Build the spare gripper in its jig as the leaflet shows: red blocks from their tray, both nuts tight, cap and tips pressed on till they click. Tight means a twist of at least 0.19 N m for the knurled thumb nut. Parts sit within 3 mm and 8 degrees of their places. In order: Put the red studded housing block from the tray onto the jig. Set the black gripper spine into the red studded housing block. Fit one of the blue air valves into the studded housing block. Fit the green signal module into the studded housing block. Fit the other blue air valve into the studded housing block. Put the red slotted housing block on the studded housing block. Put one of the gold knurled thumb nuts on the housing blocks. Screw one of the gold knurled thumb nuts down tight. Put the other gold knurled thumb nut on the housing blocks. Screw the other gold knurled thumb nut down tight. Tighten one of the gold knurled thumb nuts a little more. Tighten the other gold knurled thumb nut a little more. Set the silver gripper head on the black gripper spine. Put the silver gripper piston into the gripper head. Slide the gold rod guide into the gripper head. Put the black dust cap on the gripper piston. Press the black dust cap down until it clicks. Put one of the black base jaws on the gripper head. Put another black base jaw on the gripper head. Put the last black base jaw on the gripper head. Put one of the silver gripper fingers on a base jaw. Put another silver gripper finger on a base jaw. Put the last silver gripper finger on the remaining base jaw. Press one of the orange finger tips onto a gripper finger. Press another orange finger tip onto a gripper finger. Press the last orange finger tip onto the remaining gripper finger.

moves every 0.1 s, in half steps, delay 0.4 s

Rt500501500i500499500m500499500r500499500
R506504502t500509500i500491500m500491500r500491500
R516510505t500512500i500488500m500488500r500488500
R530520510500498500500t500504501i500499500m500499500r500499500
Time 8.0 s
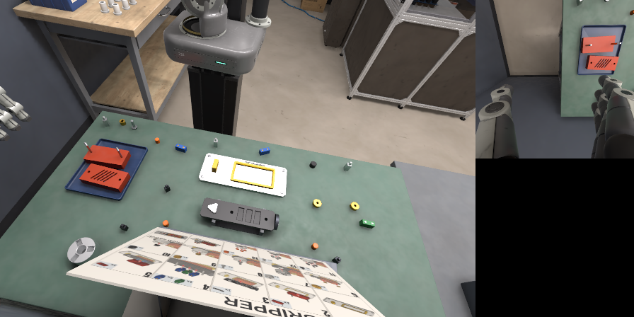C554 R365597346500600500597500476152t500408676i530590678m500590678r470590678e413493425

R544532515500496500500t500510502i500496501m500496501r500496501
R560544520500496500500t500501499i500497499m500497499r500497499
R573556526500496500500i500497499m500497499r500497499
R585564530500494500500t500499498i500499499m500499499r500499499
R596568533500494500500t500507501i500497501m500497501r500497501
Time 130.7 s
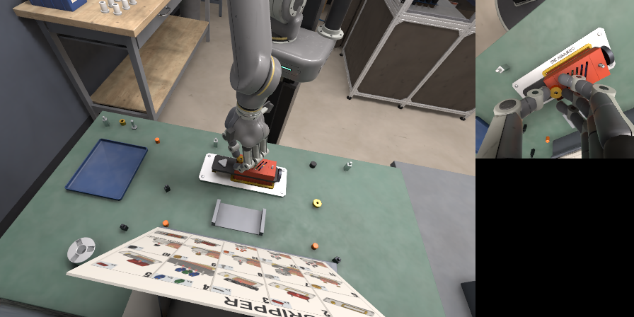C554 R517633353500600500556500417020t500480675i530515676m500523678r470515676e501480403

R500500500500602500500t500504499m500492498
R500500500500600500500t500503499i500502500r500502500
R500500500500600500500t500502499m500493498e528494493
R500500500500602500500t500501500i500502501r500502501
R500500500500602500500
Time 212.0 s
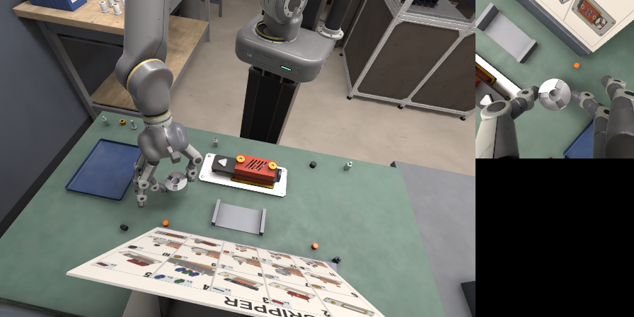C554 R478634335514595473413499450052t500461675i530594676m500537677r470594676e481489412

R559494548501484498500
R543496533501488498500
R524498521501492498500
R512498511
hold
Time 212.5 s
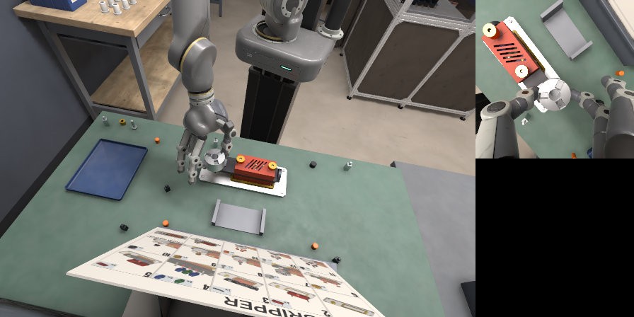C554 R501631353519596477425499434052t500461675i530594676m500537677r470594676e488481420

hold
hold
hold
hold
hold
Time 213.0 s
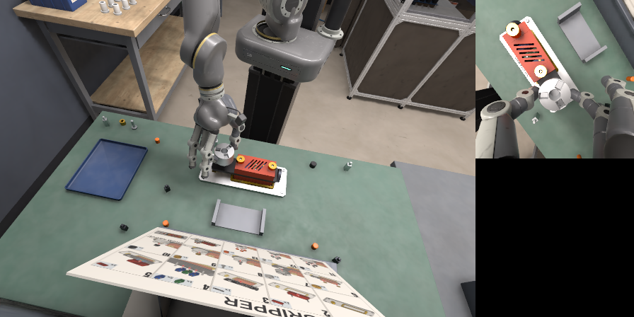C554 R504631356520596478427500432052t500461675i530594676m500537677r470594676e489480421

R500502500
R500506500503502500500
R498508499503504500500
R497508500503504500500
R499508502
R500510500
R498510499
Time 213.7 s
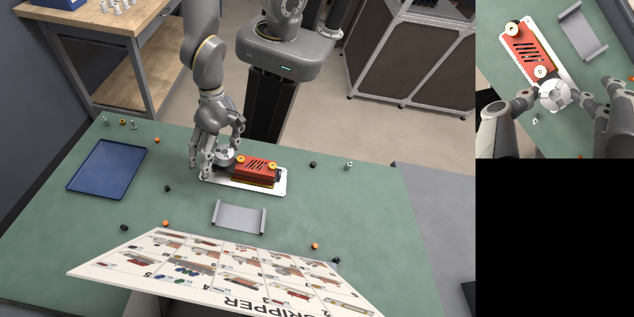C554 R504633355520596479426501433052t500461675i530594676m500537677r470594676e489481419

R497508500
R499508502
R502510501
R502510501
R500510500
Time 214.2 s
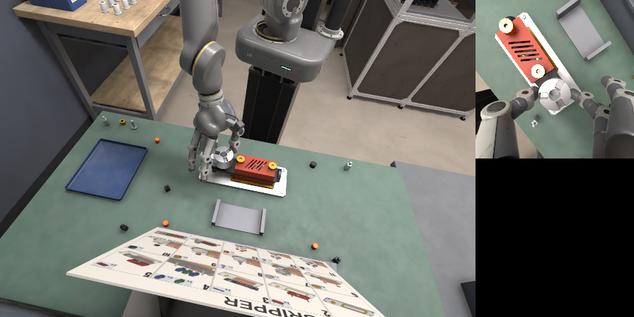C554 R504635356520596480425502433052t500461675i530594676m500537677r470594676e487482417

hold
R500502500
hold
hold
Rt500519496m500471492
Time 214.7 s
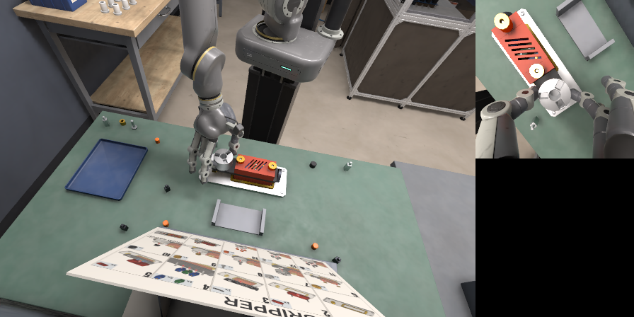C554 R504638356520596479425501433052t500461675i530594676m500537677r470594676e486484415

Rt500506499m500490498
Rt500499500m500501500
R500500500t500498500m500502500
R500494500t500497500m500503500
R500486500t500496500m500503500
R502478501t500494500i500514493m500506500r500514493
R500474500t500496500i500517491r500517491
R500476500i500521488r500521488
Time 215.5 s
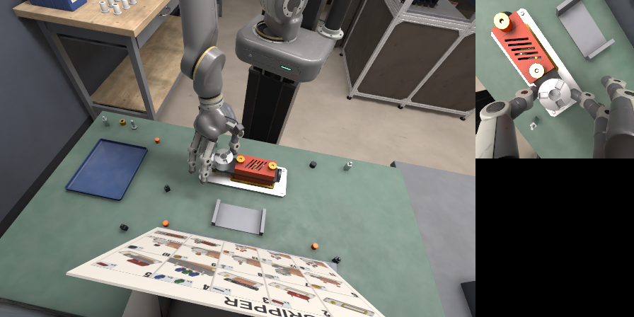C554 R504637356520596480425501433057t500458675i530594676m500539677r470594676e487483416

R500480500i500515490r500515490
Ri500512491m500501501r500512491
R500498500i500509493r500508493
R498500499r500506495
hold
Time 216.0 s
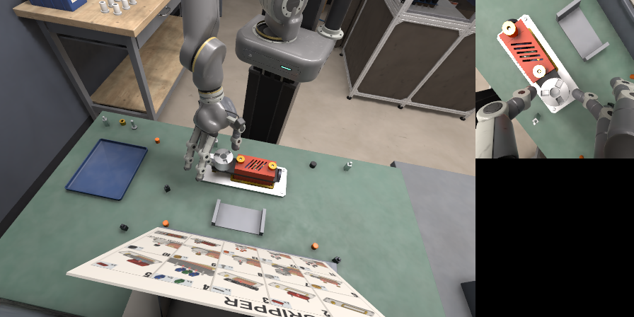C554 R504631356520596480425501433068t500453675i530615664m500545677r470616664e490480420

R500498500t500504501i500501499m500496500
R499494502t500512501m500488500
R492488504502500501500t500512500m500488500
R480486510502498501500t500512500m500488500e500494520
R465488516503496502500t500513500m500487500e492498527
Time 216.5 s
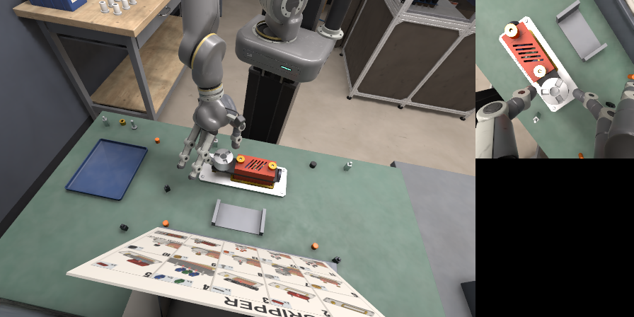C554 R504631356520596480425501433068t500454676i530624657m500545678r470625657e490479420

R447494527505494504500t500512500m500487500e489500527
R431498535504492505500t500506498i500498502m500490497r500498502
R412506544505488506500t500503500i500499500m500497500r500501500
R399514551507488508500t500505499i500499501m500492498r500499501
R390520555508488509500t500513496i500496503m500482494r500496503
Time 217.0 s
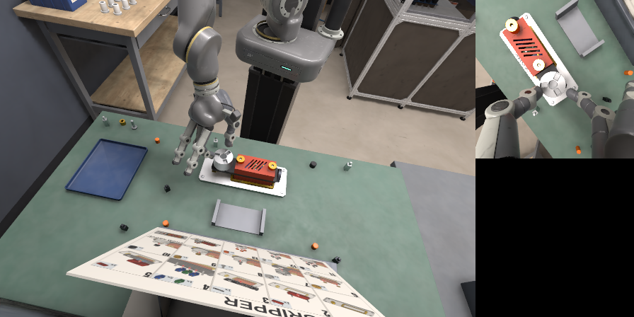C554 R496628360518597482427501431032t500471676i530625657m500526679r470625657e489478426

R389522557508488509500t500502500i500503498m500498500r500499500
R389522557507486510500t500499501i500504496m500506502r500504496
R389522557509486512500i500505496r500506494
R389522557509488512500i500505496e468526513
R390522555507488510500r500503497e465528516
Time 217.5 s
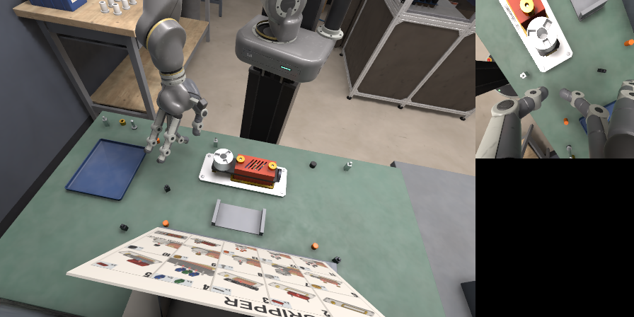C554 R469632374514598490436501424006t500481674i530619662m500511674r470618662e482482433

R396520551506488512500i500501498r500503497e469528514
R404520547506488512500i500501499r500503497e473526509
R423516539506490509500i500502498r500503497
R439512531504492508500i500505496r500503497
R456508522i500504496r500503497
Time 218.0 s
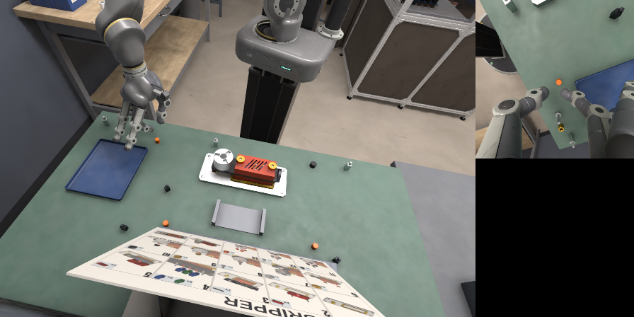C554 R438638390506600497445501416021t500477676i530623658m500521678r470619662e472490438

R472504514502496504500i500502498r500504496
R485502506
Rr500506495
hold
hold
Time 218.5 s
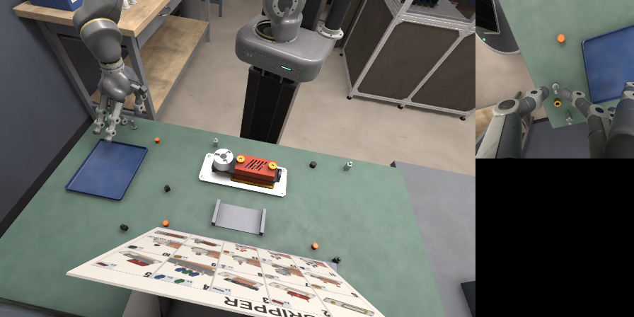C554 R423641398501600500451501413021t500477676i530625656m500521678r470615665e467495440

Rr500505496
Rr500505496
Rr500505496
Rr500504496
Rr500503497
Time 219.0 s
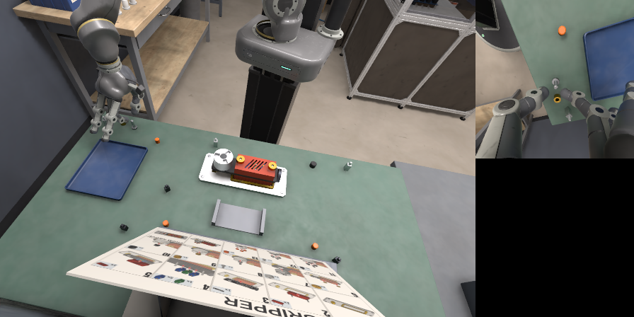C554 R422641398500600501452501413021t500477676i530625657m500521678r470618662e467495440

hold
hold
R501506498
R501512496
R500520497
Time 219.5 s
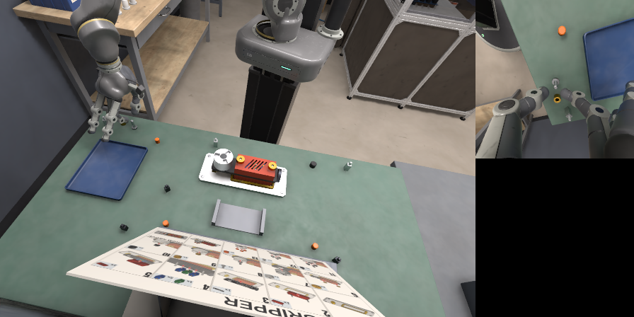C554 R422641398500600501452501413021t500477676i530625657m500521678r470624657e467495440

R498524499499500502500
R500522500
R502516501
hold
hold
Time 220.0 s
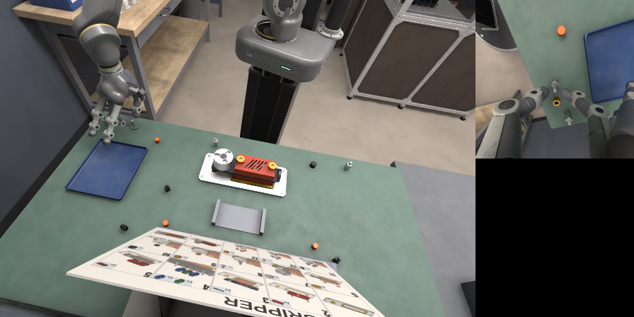C554 R422645397500600500452500413021t500477676i530625657m500521678r470624657e465497439

hold
hold
Rt500504500m500497500
Rm500496500
Rt500505500m500496500
Rt500505500m500496500
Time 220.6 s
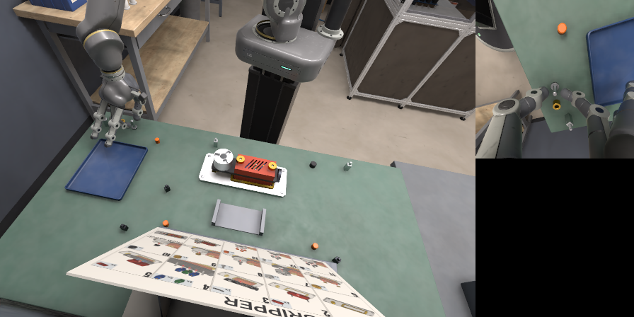C554 R422647397499600500452500412021t500477676i530625657m500521678r470624657e465498438

Rt500505500m500496500
Rt500505500m500496500
Rt500505500m500496500
Rt500499500m500499500
Rt500504498i500497502m500492497r500498502
Rt500509496i500493506m500485493r500493506
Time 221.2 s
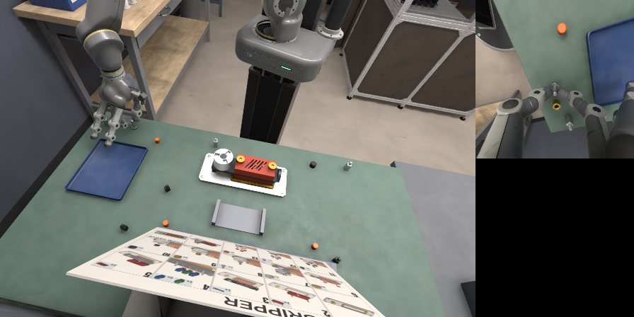C554 R422647397499600500452500412008t500484676i530625657m500515678r470624657e465498438

Rt500513494i500493506m500480491
R501494498i500492506m500482492r500492506
R505486496t500512495i500492506m500481492r500492506
R517478490i500492506r500492506
R532474484i500492505r500492505
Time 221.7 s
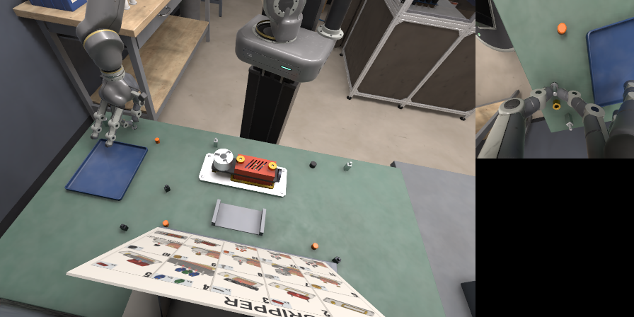C554 R422647397499600500452500412004t500486675i530620661m500513677r470620661e465498438

R549470475i500492505r500492505
R564466468498498499500i500492505r500492505
R580464460i500492505r500492505
R592466455i500492504r500492504e549458479
R601468449499500502500e551460476
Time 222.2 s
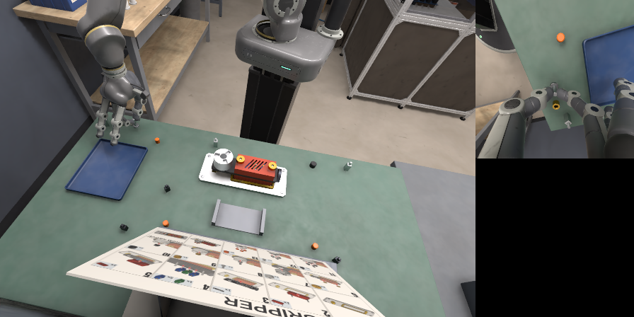C554 R427642395499600500452500412003t500486675i530609669m500513677r470609669e470492436

R605470447i500496502r500496502e555462471
R605472447498498499500i500496502r500496502e556466470
R605472447498498499500e556470472
R605470447498498499500
R605470447498498499500
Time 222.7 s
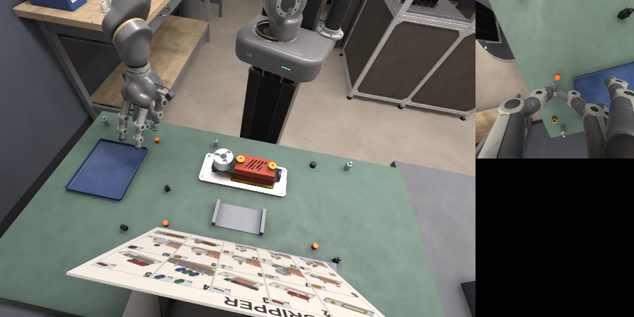C554 R452633382498600498452498412003t500486675i530598675m500513677r470598675e484481429

R604474449497498500500
R600478451
R588482456
R573488463498498499500
R556496470
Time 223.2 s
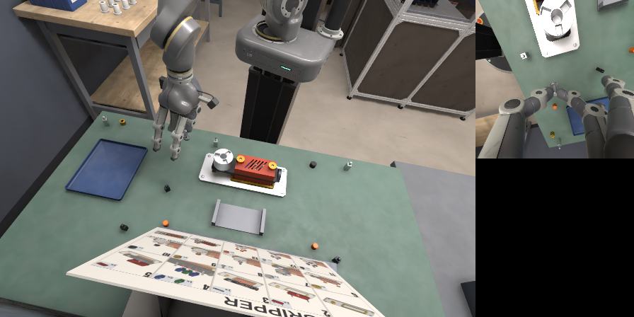C554 R483624366497600497454496411003t500486675i530595677m500513677r470595677e501473422

R541500479
R525502487
R513504492
R504504498498500499500
hold
